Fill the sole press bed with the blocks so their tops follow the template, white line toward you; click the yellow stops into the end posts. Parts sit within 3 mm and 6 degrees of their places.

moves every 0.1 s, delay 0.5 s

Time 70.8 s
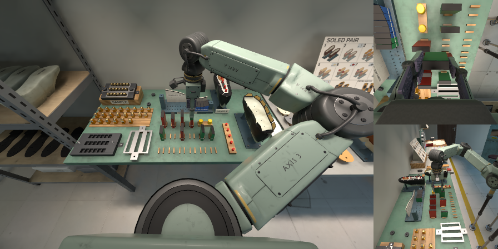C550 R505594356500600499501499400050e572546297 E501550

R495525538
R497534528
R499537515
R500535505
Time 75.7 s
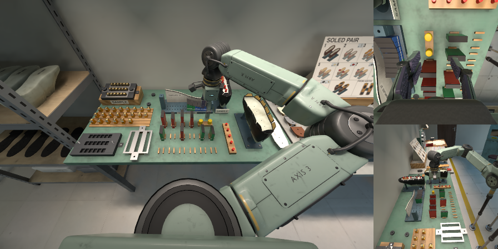C550 R525603356500600501501501400063e579551288 E501550

R501504499
R500501500
hold
hold
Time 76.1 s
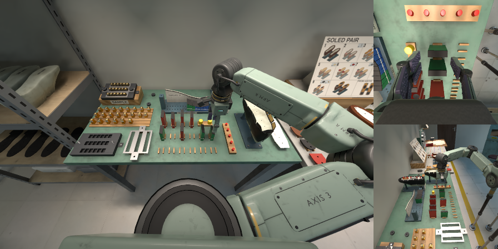C550 R531610344500600501501501400063e586556273 E501550

R500511500
R500522500500500500495
R500524500
R500519500
R500512500
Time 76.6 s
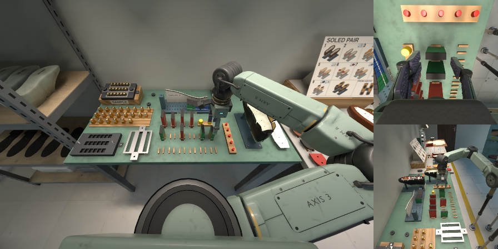C550 R532612344500600500501500400063e586557272 E501550

R500505500
R500502499
hold
R500500500
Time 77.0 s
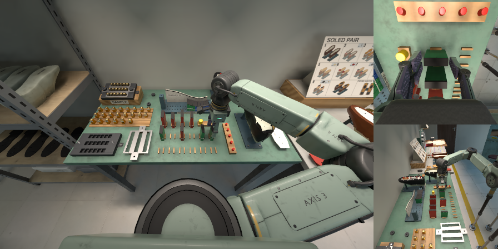C550 R532620344500600500501500400058e587560272 E501550

R500500500500500500487
hold
R500500500
hold
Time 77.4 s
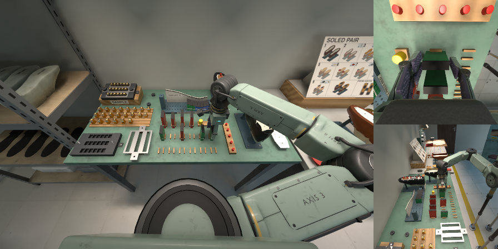C550 R532622344500600500501500400058e587562273 E501550

hold
hold
R500498500
R500489500
R500478501e499493500
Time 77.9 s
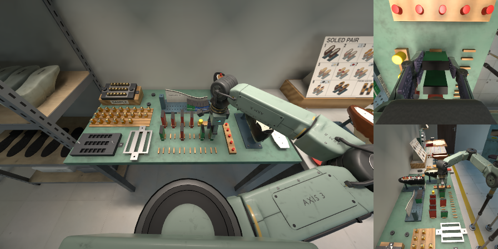C550 R532622344500600500501500400050e587562272 E501550

R499464502
R496456505
R489458516
R481467528
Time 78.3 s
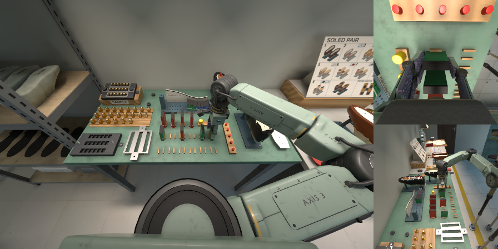C550 R532622344500600500501500400050e587562272 E501550

R475477536
R472483539
R472488540
R472492541
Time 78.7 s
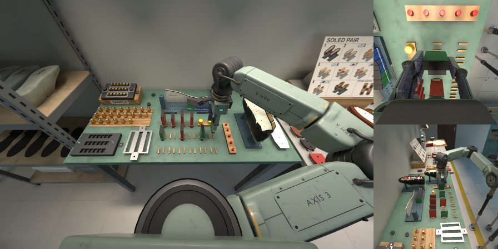C550 R530606346500600500501500400050e586556273 E501550

R472495542
R472498542
R472502541
R472506541
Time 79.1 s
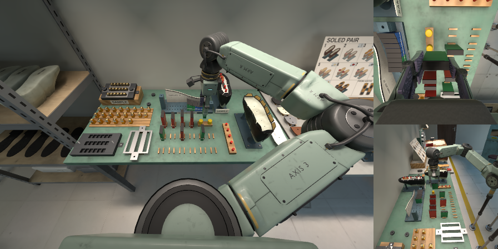C550 R519596361500600499501499400050e577549290 E501550

R474516538
R479524532
R488530519
R497533506
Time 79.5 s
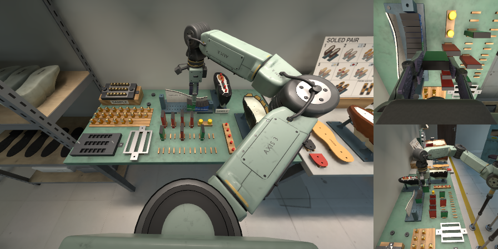C550 R507594379500600499501499400050e564547307 E501550

R501527501
R501516500
R501507499
R500503499
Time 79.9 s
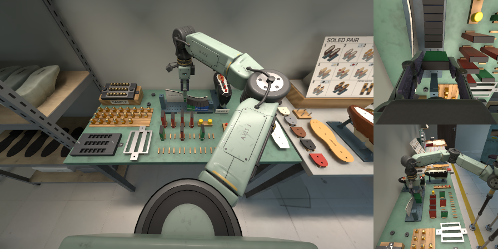C550 R496601394500600499501499400050e550551321 E501550

R500500500
hold
hold
hold
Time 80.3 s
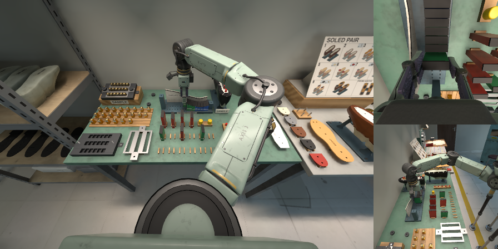C550 R496611394500600500501500400050e551556323 E501550

R501503500
R503506500
R503507500
R502506499
R501506499
R501506500
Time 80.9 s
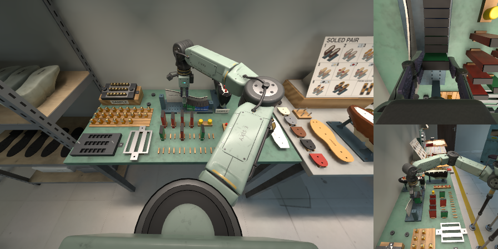C550 R496611394500600500501500400050e551556323 E501550

R501506500
R500506500
R500505500
R500504500
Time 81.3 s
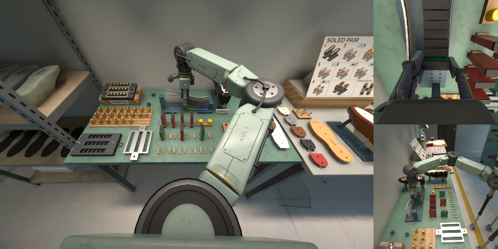C550 R497614394500600500501500400050e552557322 E501550

R500503500
hold
hold
R500501500500500500513
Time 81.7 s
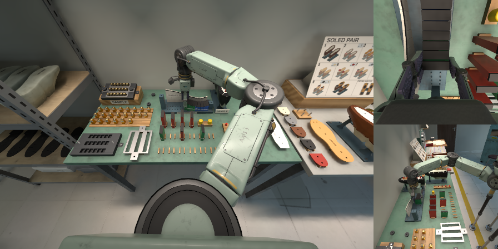C550 R498617394500600500501500400050e552559322 E501550

hold
hold
hold
hold
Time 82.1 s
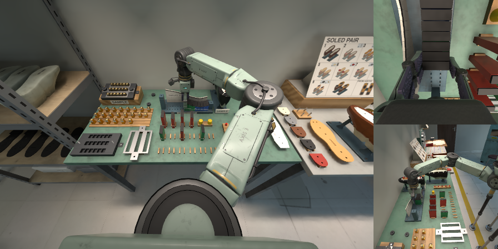C550 R498618394500600500501500400050e552559322 E501550

hold
R500494500
R500483500
R500470499
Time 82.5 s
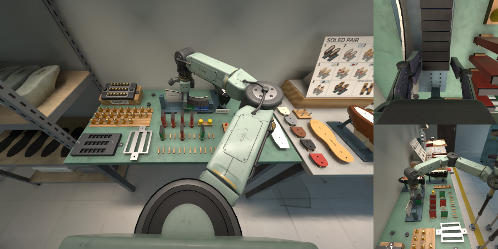C550 R498619394500600500501500400063e553560322 E501550

R499457498
R493456489
R485465474
R479478462
R476486456
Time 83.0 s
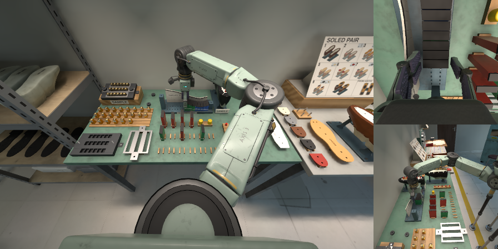C550 R498615394500600500501500400063e552558322 E501550

R475493455
R474497454
R474501455
R473504454
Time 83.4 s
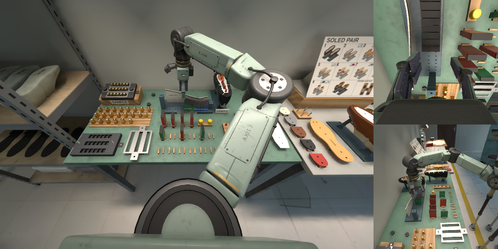C550 R494598389500600500501500400063e552549320 E501550

R475510456
R476516457
R480523464e500518509
R487528476e501527512
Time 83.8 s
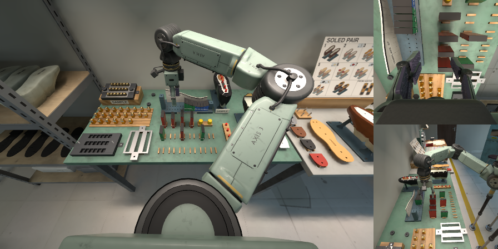C550 R484594369500600501501501400063e555544315 E501550

R492527488
R497520495
R499511499
hold
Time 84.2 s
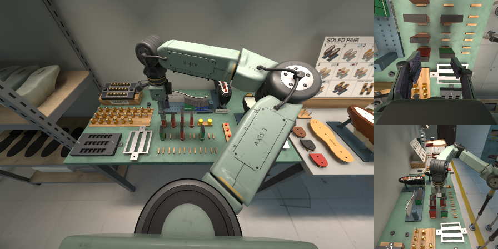C550 R473598350500600501501501400063e556542314 E501550

hold
hold
R500511500
R500522500500500500495
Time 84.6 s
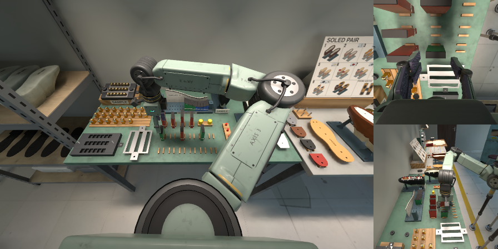C550 R469609343500600500501500400063e556550317 E501550

R500524500
R500519500
R500512500
R500506500
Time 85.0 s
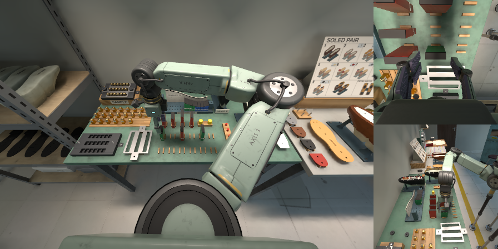C550 R469610343500600500501500400063e556551317 E501550

hold
hold
R500499500500500500487
hold
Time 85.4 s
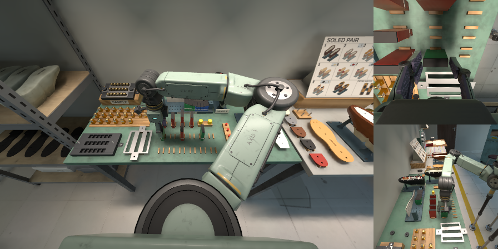C550 R469619343500600500501500400058e556555318 E501550

hold
hold
hold
hold
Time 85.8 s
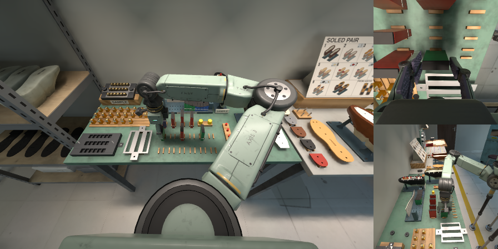C550 R469620343500600500501500400058e556555319 E501550

R500499500
R500490500
R500477500
R500463500
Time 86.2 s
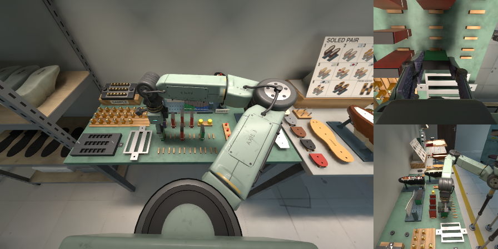C550 R469620343500600500501500400050e556555319 E501550

R501454501
R503450507
R506455514
R512467527
R517478538
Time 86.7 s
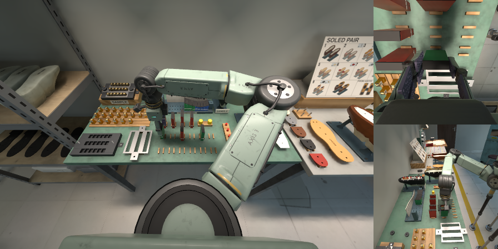C550 R469614343500600500501500400050e556553318 E501550

R520487544
R521494545
R521499546
R521503547
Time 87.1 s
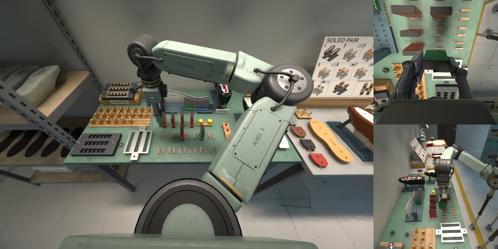C550 R471593347500600500501500400050e555545315 E501550

R521509545
R520514544
R518522541
R516530535
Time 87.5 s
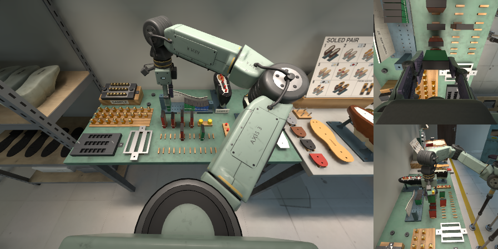C550 R480588367500600499501499400050e553545317 E501550

R510534522
R504534510
R501527503
R500516500
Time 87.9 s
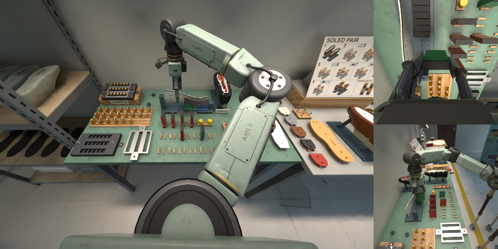C550 R489593386500600499501499400050e550549321 E501550

R499507499
hold
R500500500
hold
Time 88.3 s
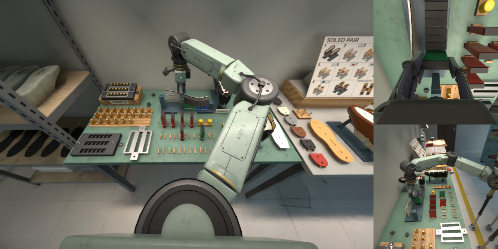C550 R492607394500600500501500400050e548556324 E501550

hold
R501503500
R503506500
R504507500
R503506500
R501506500
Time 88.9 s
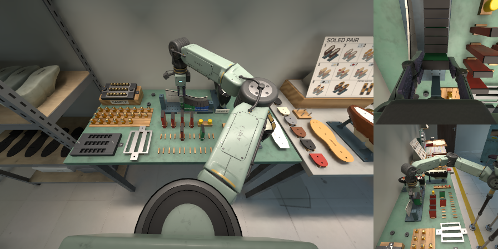C550 R492610394500600500501500400050e549558324 E501550

R500506499
R500506499
R501505500
R500505500
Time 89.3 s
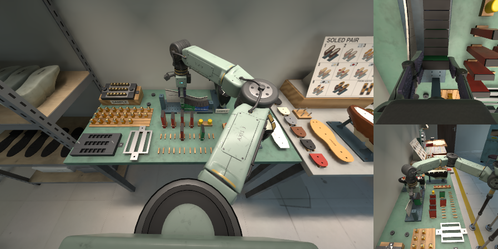C550 R493612394500600500501500400050e550559324 E501550

R500504500
R500502500
hold
hold
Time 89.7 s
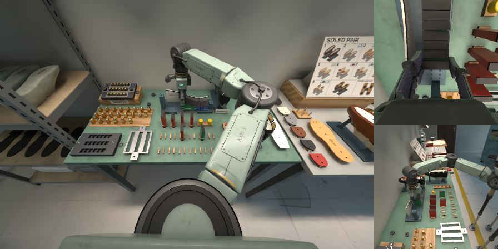C550 R494615394500600500501500400050e550561324 E501550

R500501500500500500513
hold
hold
hold
hold
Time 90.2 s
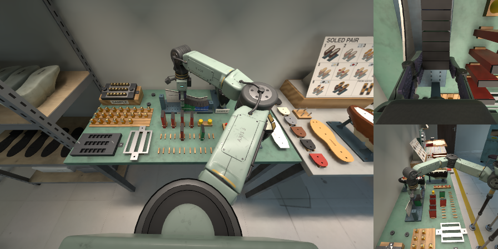C550 R494616394500600500501500400050e551561324 E501550

hold
R500494500
R500485500
R500472500
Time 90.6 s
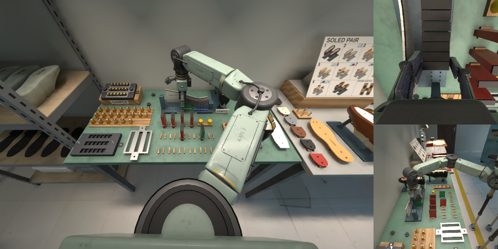C550 R494617394500600500501500400061e551561324 E501550

R500460500
R504459491
R511467476
R518478464
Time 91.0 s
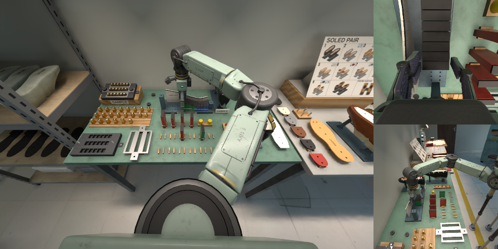C550 R494616394500600500501500400063e550561324 E501550

R522487458
R522495457
R523499455
R522503455
